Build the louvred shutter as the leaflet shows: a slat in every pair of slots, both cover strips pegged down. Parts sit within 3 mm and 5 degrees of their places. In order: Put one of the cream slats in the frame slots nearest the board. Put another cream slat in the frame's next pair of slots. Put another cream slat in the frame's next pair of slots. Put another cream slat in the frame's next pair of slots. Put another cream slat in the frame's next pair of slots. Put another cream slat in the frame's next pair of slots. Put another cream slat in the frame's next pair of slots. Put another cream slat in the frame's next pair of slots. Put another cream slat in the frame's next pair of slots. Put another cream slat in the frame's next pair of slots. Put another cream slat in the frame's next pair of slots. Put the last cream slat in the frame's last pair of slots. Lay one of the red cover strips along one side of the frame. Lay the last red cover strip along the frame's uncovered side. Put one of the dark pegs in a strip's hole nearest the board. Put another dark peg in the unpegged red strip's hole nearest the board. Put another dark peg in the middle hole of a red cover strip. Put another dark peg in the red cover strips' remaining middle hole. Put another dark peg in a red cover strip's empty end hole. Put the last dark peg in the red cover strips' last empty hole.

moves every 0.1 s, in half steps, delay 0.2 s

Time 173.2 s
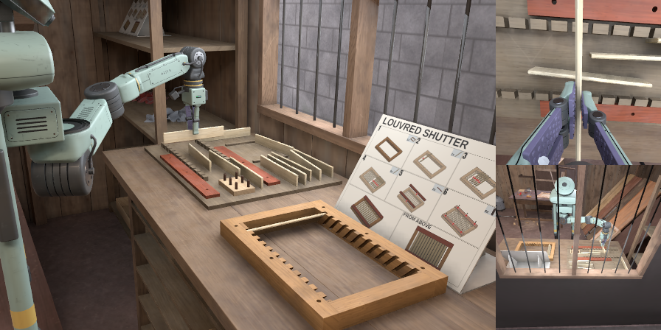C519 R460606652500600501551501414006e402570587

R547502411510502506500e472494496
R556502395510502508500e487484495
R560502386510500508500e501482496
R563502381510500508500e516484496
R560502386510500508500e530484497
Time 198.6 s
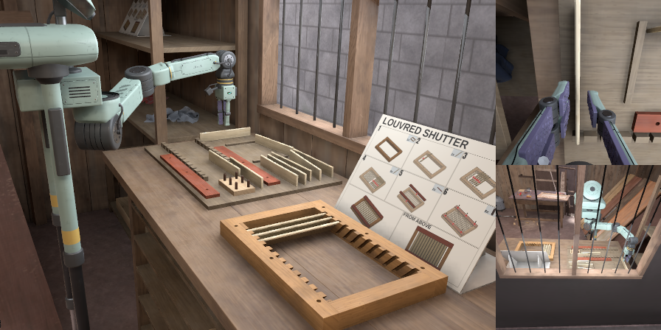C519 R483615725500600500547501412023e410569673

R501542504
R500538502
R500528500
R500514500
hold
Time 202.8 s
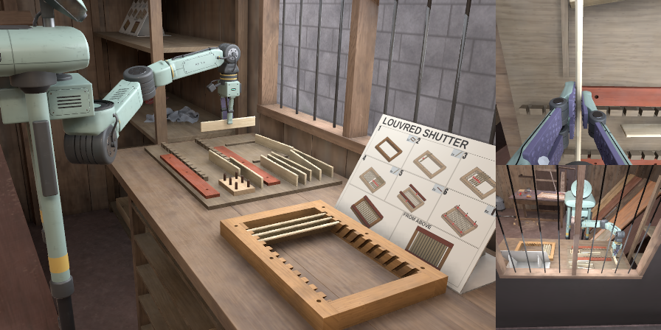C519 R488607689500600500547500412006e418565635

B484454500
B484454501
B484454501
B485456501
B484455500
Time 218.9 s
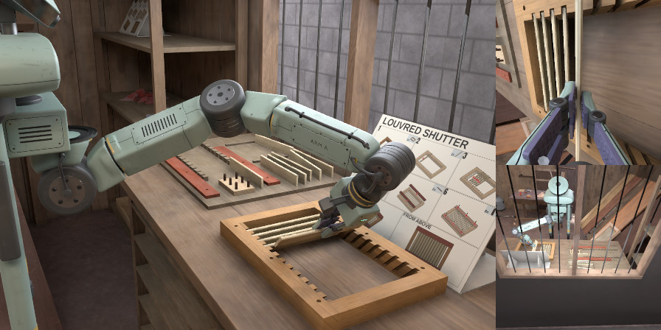C519 R548617483467577555535564432006e494555499

R497506507
R496514511498498502500
R495516513
R496514511498498502500
R498512509
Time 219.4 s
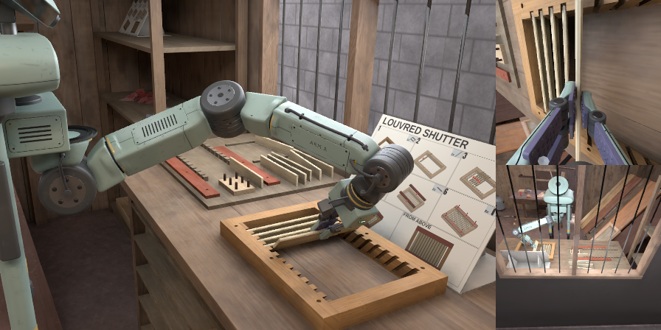C519 R547619485466577554535564432006e494556500

R500510508500500500500
R498512509502504498500
R492516512503506493500
R488524517503506493500
R485534524
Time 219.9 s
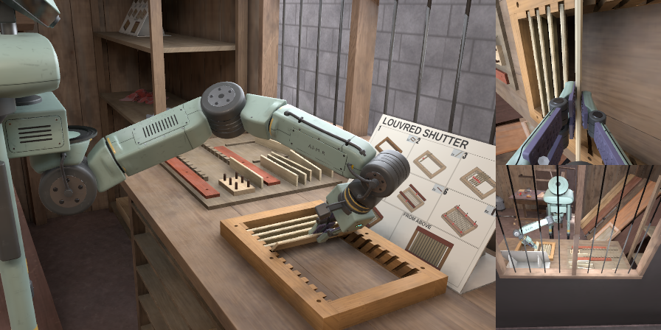C519 R546622487468577556535564432006e494556503

R487532523502502498500e492498520
R490528521e495498515
R494514512500500500500e497498507
hold
hold
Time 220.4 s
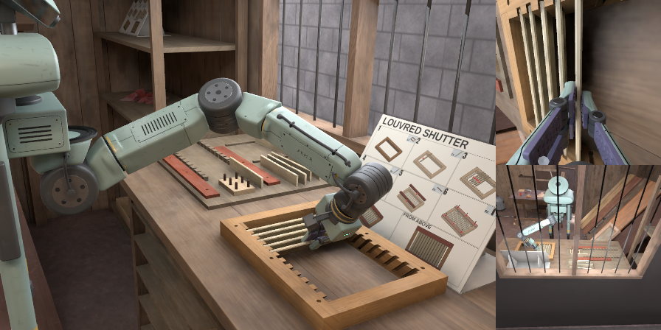C519 R544629492471577557535564432006e492556508

hold
R500500500500500500510
R500500500500500500508
hold
hold
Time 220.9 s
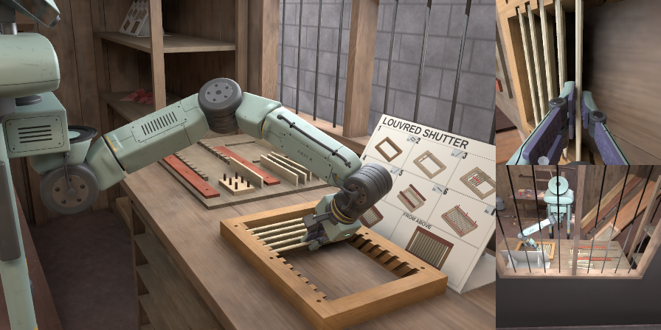C519 R544629492470577557535564432013e492556508

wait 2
R504490491
R510474481
R517452465
R519438465500496498500
R505434505493482495500
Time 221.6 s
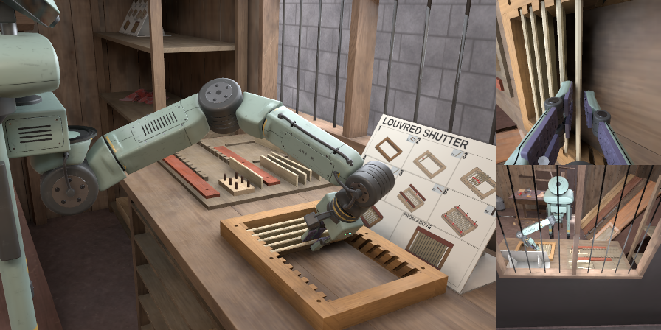C519 R545626489470577557535564432014e493555505

R485442559486466491509e467464553
R467464606483456489500e446458588
R456484623485454487500e436468605
R455496625487454487500e430492616
R455496627487456487500e425502613
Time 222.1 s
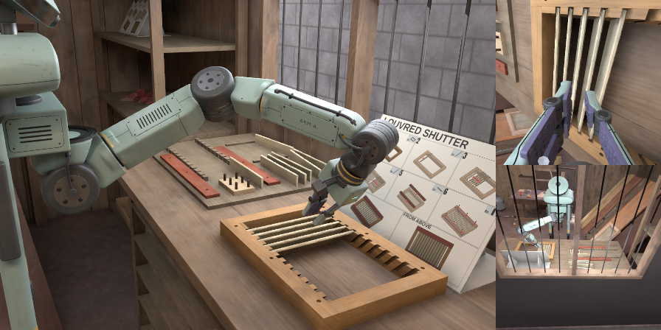C519 R542613500464583542555555437022e483547519

R456496629489456486500e422512608
R454496630490456484500
R453498628490456484500e414518589
R455496627492456483500e413520577
R457496627494456483500e416514562
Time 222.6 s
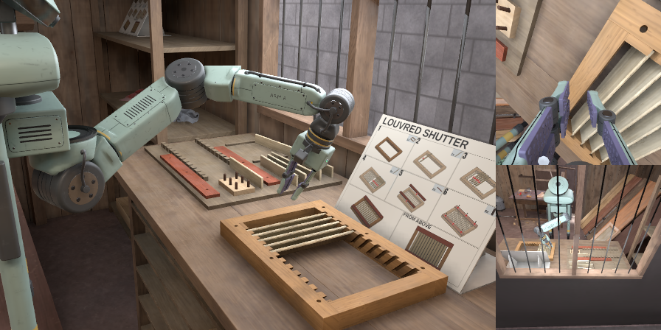C519 R530612533465592518583539460023e462549545

R456496629496456480500e417504550
R457496625498456480500e421504541
R455496627500456482500e427518539
R456498629502456481500e431528538
R457498627502458481500e439526530
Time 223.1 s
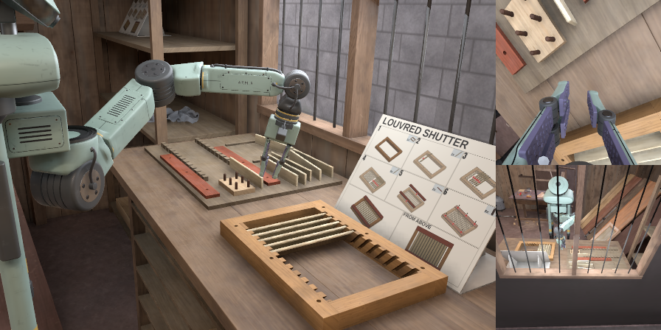C519 R519610567477597501597523495023e441553559

R457498629504456481500e446518523
R458500622506458482500e455514516
R462510611507462484500e464514514
R471520589505470487500e472516511
R481526560505480493500
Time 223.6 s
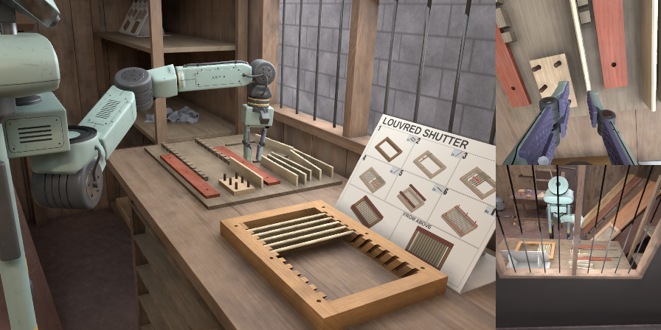C519 R508610599494600498594506533023e428558565

R491526531503490495500
R498516511
R500506502502500500500
hold
hold
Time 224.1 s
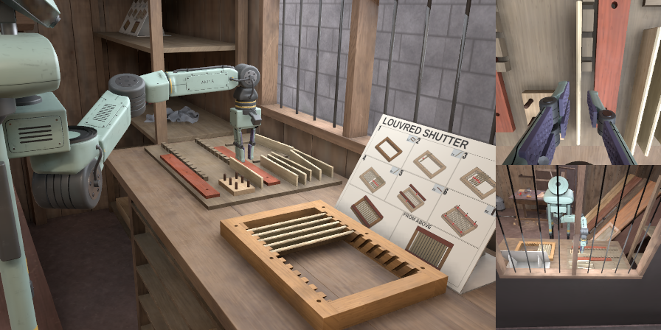C519 R504615610500600499589500545023e425561566

R500510500
R500520500
R500534500
R502542498
R500540498
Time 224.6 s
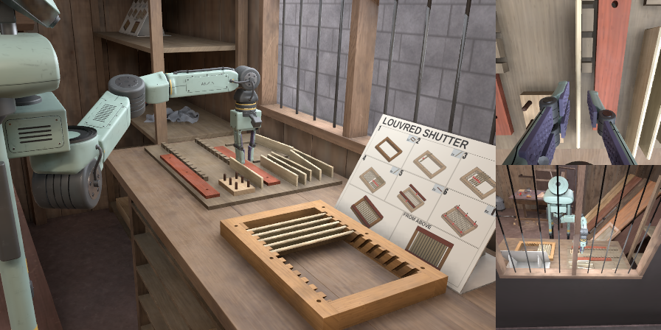C519 R504618610500600500589500545023e425563567

R500528500
R500514500
hold
hold
R500500500500500500477
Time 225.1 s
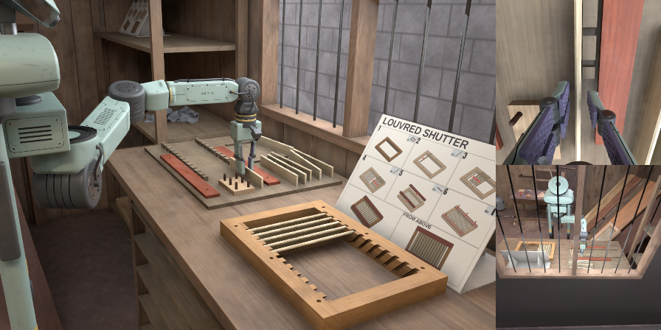C519 R504626610500600500589500545023e424566568

hold
hold
hold
hold
hold
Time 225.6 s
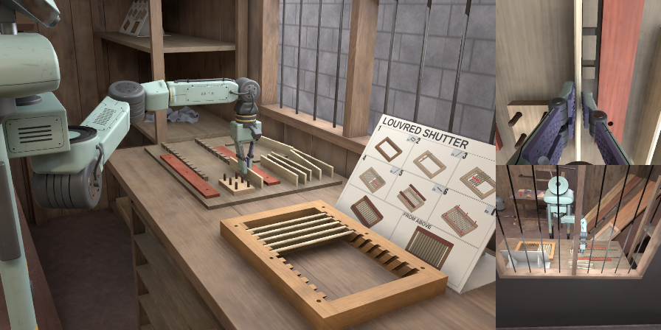C519 R504626610500600500589500545007e424566568

hold
hold
R500486500
R500468500e503480493
R500442500e506468488
R502428491500502502500e511466487
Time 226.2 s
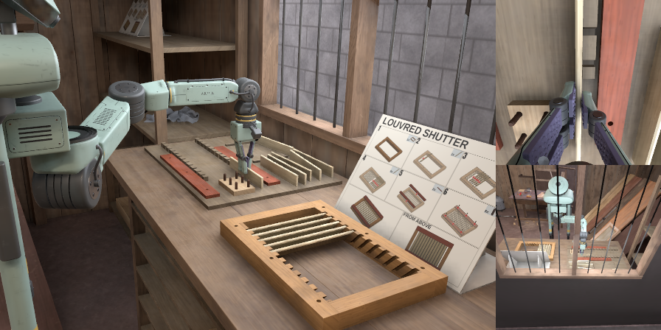C519 R504624610500600500589500545006e424564568

R515426458497512507500e518464481
R527444420494526512500e529468481
R539466391493536516500e535474482
R541488382494538518500e542484484
R543502375494540518500e550490485
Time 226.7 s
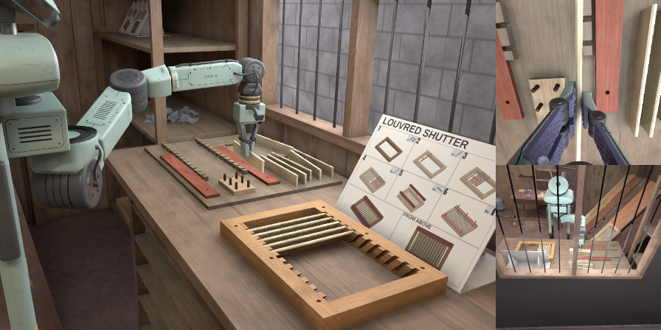C519 R508608599495600498594505534006e430556564

R545504373494542518500e555494481
R543504375496542519500e560494476
R542502378498540519500e569494472
R542504378500540518500e574496467
R544504377500540518500e579500459
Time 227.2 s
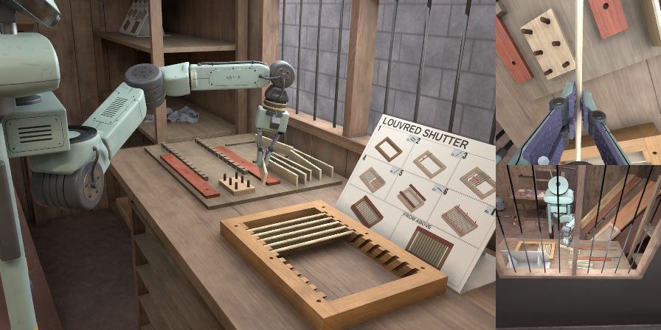C519 R519608567478598500598522498006e444554558

R544504377502540518500e583502452
R542502378504540518500e584502446
R542502378506540517500e586504437
R544504377506542517500e588508429
R544504377508542517500e588506416
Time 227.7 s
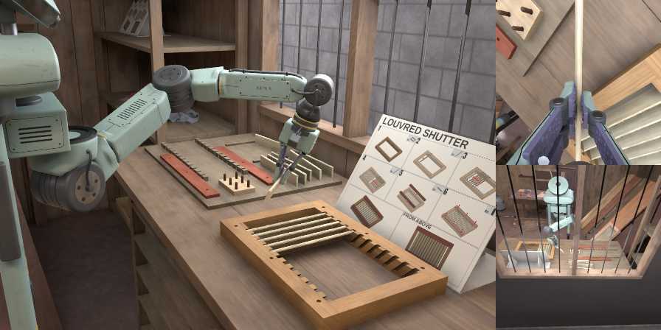C519 R530609535464593513586538465006e466554545

R542502380509540514500e578492402
R543502375511540514500e574482383
R544502377511540514500e565480370
R545506381511542512500e556486366
R542510386512540509500e546496367
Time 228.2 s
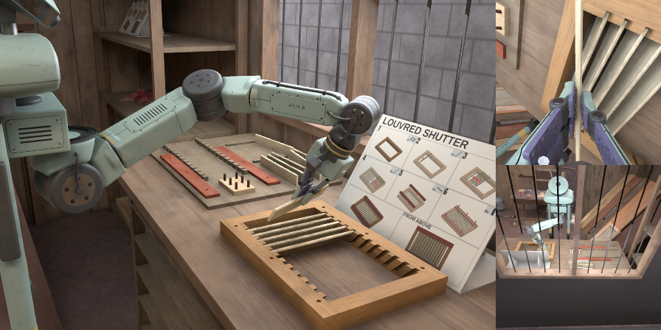C519 R541609503459585535561553441006e486552517

R537518401512534508500e535508383
R529526422510526506500e528518405
R520532452505518503500
R509530475502510500500
R503520493
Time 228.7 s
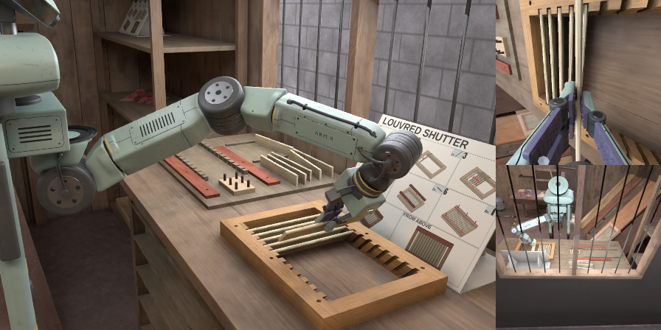C519 R550614478465577554537564433006e495555491

R502506498500500500500
R500500500
hold
hold
R499506506
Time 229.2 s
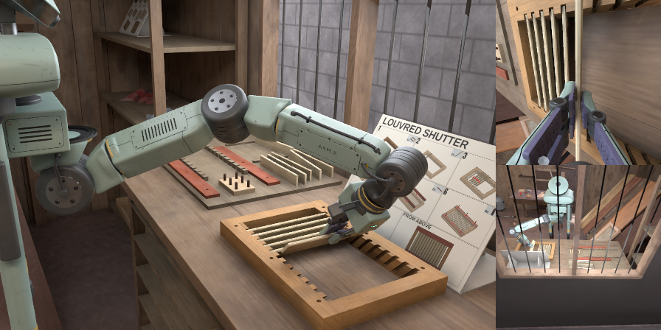C519 R551617476467577555535564432006e496556490

R496512511498498502500
R495514513
R496514511498498502500
R498512509
R500510508500500498500
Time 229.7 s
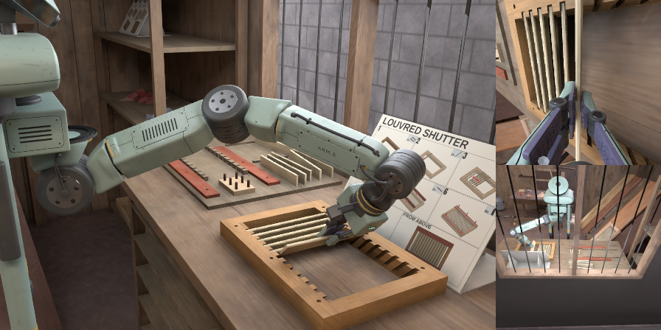C519 R550619478465577554535564432006e496557492

R498512509501504496500
R492514512503506495500
R488524517503506495500
R485532524501504496500e492490527
R485534524
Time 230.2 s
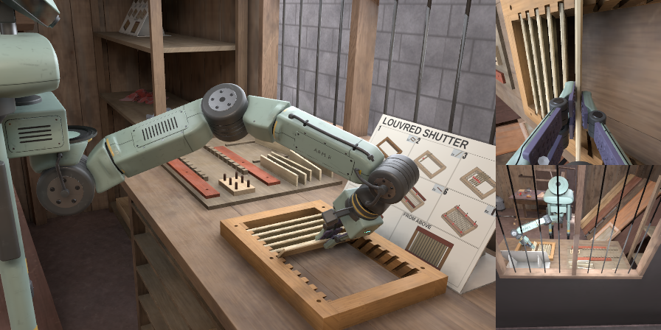C519 R549623481469577556535564432006e495556496

R490526519
R494516512
Re502508508
hold
hold
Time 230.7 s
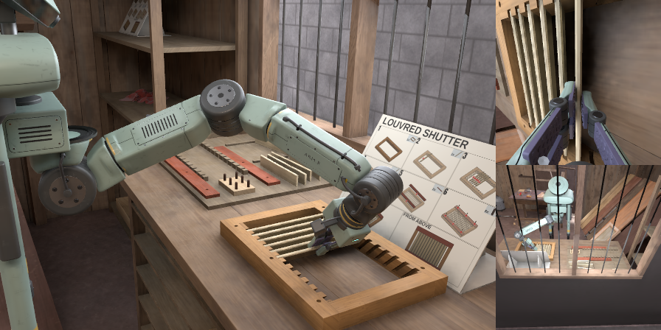C519 R547629486471577557535564431006e494556501

R500500500500500500510
R500500500500500500508
hold
hold
hold
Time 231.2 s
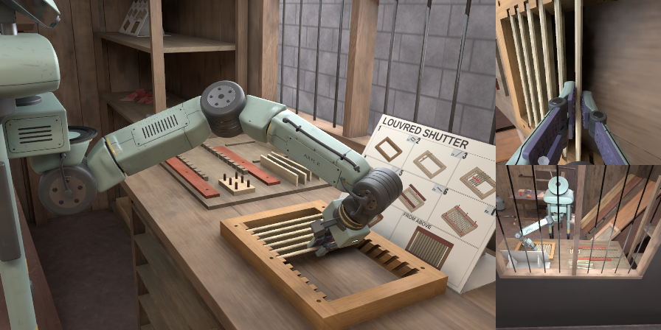C519 R547629486471577557535564432013e494556501

hold
R505488493
R511476483
R515456468
R519444457
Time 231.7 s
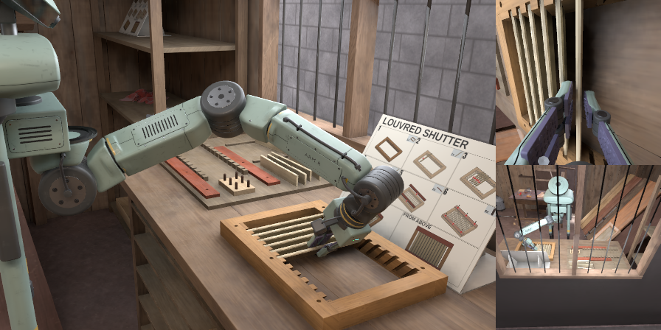C519 R548627484470577557535564432014e494556500

R515434449
R507436449e500484453
R494452463e494476464
R484470477e492476483
R488488491e495486495
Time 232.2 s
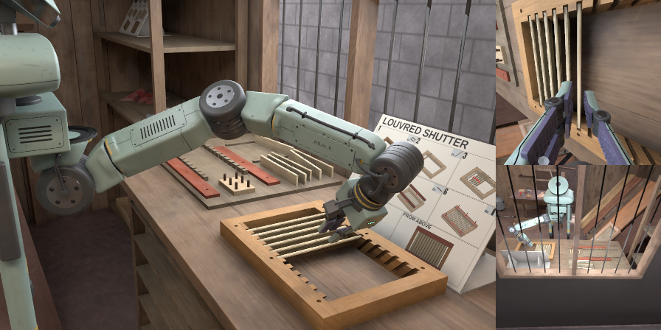C519 R550612473471577556535564431014e494553489

R497496497
hold
R500500500
hold
B501502500
B504507500
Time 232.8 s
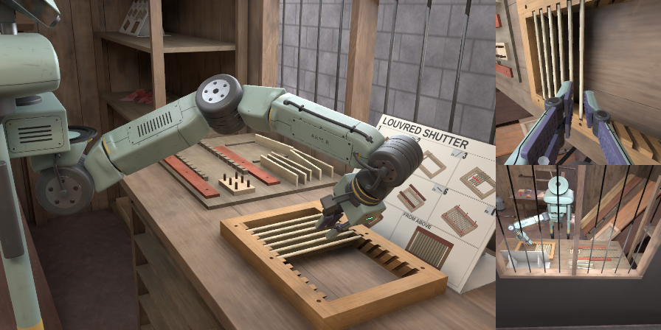C519 R548611471471577557535564432014e494551489

B508513500
B511519500
B513524500
B515528499
B518532499
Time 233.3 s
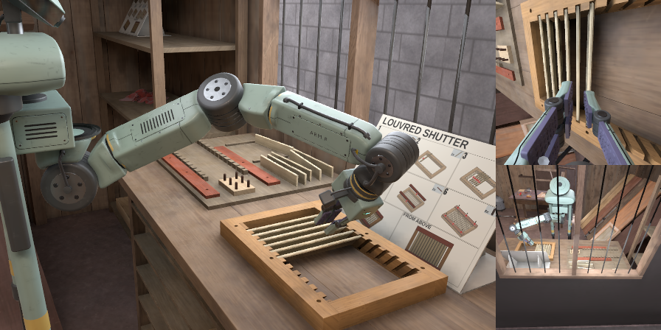C519 R549611480470577557535564432014e494551497

B521536499
B523539500
B524541500
B524543499
B525545499
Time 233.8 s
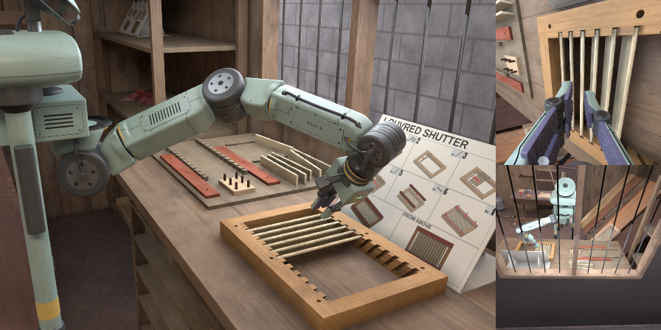C519 R550611501471577557535564431014e495551518

B525544499
B526545500
B525543499
B524542499
B522539499
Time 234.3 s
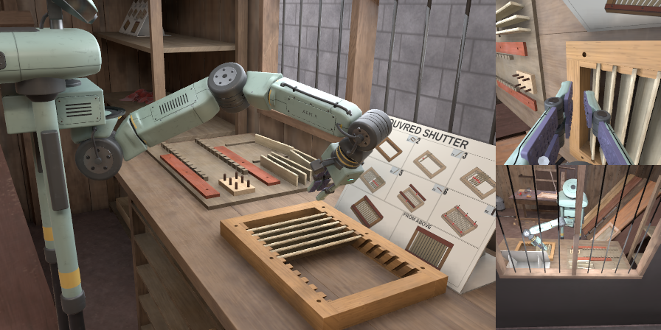C519 R551611527471577557535564431014e496551545

B521537500
B519534500
B517530500
B515526499
B512520499
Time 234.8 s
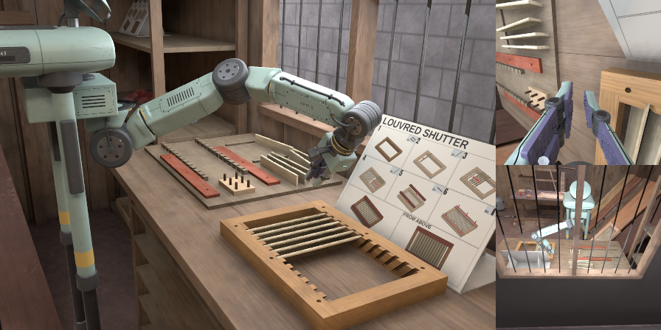C519 R551611548471577557535564431014e497551566

B509516500
B506510500
hold
hold
hold
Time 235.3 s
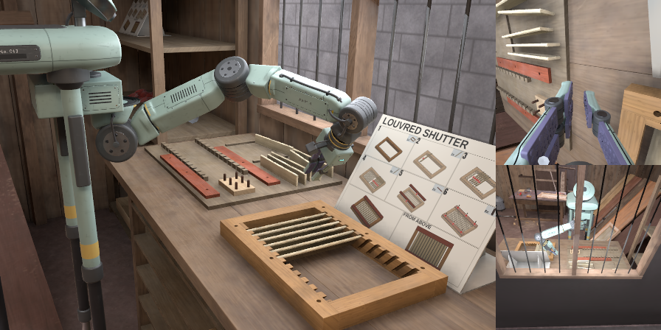C519 R552611557471577557535564431014e497551574

hold
hold
hold
hold
R497500515498504498509
R495500532496510499500
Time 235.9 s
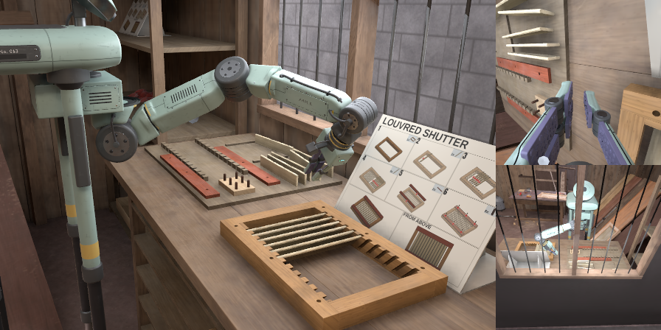C519 R552611556471577557535564431014e497551574

R490498556493516497500e477478571
R489500576489524496500e467476598
R485500604487532495500e454486633
R482498619483536496500e440502651
R480500630481540496500e428520660
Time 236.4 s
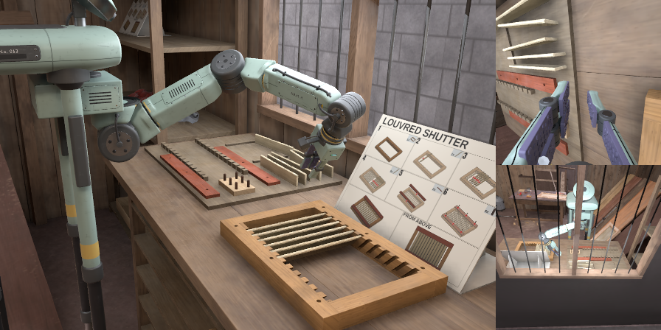C519 R550611569481581556526559423023e490546594

R481498632481540498500e420536652
R480498628482538500500e411532631
R478500630482540500500e401522613
R479500632482540502500e395518596
R478498630482540504500e399524580
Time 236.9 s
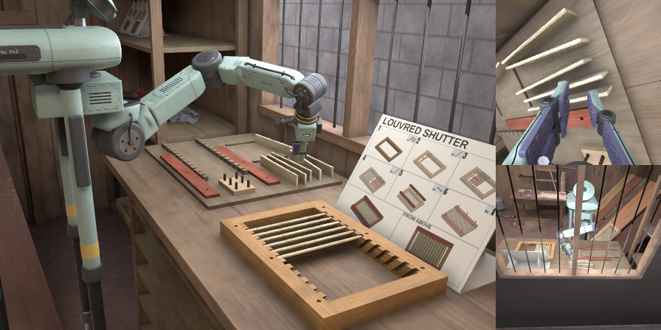C519 R545610602501590544497544410023e468552631

R478500630483540506500e404530567
R478498628483540506500e414532554
R478498628483540506500e428538545
R478498630483540508500e444538535
R478500630486542509500e463536525
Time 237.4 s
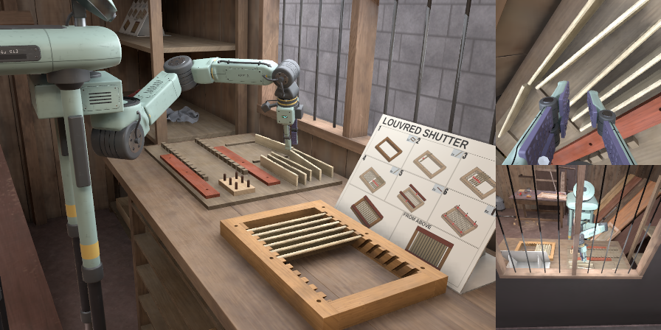C519 R539610636511596526463529412023e445560648

R478500628486542509500e477528516
R475502627488540511500e492520508
R477506622488538511500e510510500
R481514607490536510500e526512496
R485520586494528510500e532516495
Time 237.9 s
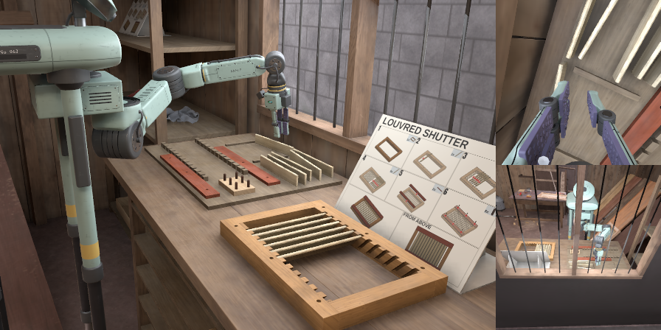C519 R533610669509599509432512428023e440567652

R492524555497518507500e526516496
R496526528501510504500
R500518510
hold
hold
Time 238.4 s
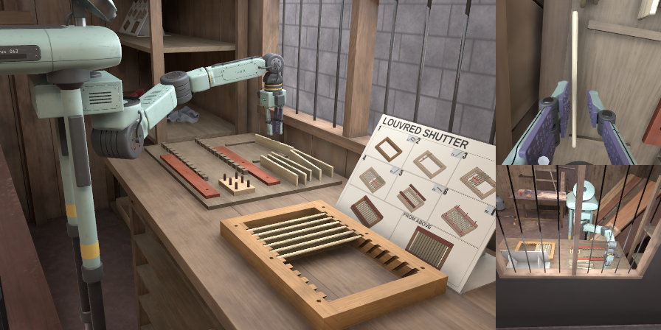C519 R530615686504600502419504442023e445571651

hold
R501508504
R500518510
R501532512
R500540508
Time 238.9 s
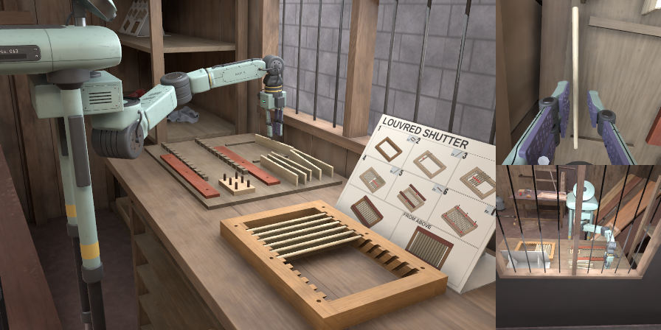C519 R530617687504600503419505442023e446572651

R501538506
R501526504
R500514500
hold
hold
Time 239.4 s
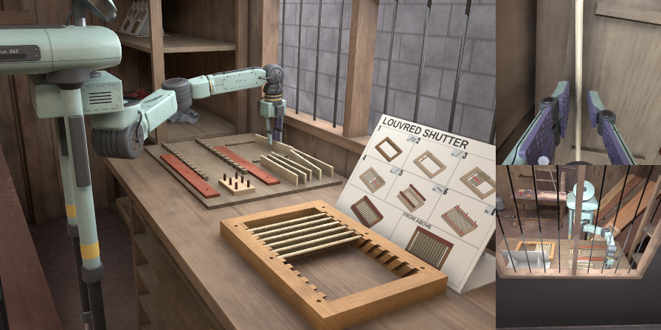C519 R530625688504600503419504442023e445576652

R500500500500500500477
hold
hold
hold
hold
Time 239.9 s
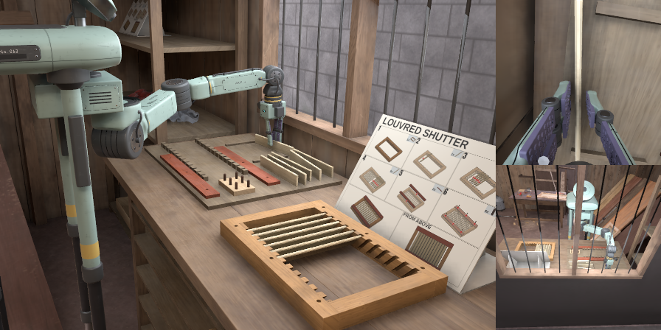C519 R530625688504600503419505442012e445576652

hold
hold
hold
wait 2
R500488500
R500476500
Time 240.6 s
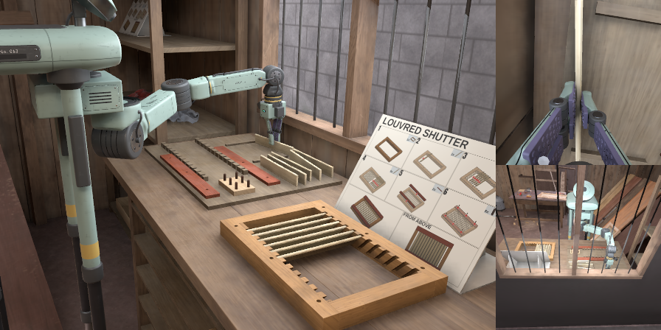C519 R530625688504600503419505442006e445576652

R500456500e506474492
R500444500e510466490
R500436500e511466487
R500440500e511472487
R500452500
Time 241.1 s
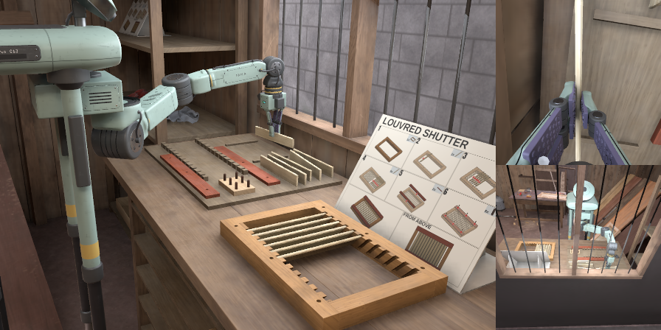C519 R530614688504600503419505442006e447570650

R500468500
R502484500
hold
hold
hold
